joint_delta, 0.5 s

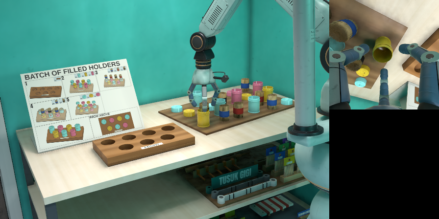R joints -21 37 101 -4 37 -67, 471 185 97, 1 0 -100, -2 100 0, 65, tips 0 -41 147, 35 20 146, -35 20 146. Torso joints 302. Base. Camera -816 958 602, 86 -40 -33, -44 -90 -5

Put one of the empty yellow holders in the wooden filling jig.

R502513493501492498491t500505500i496498500m504498500 B500500500
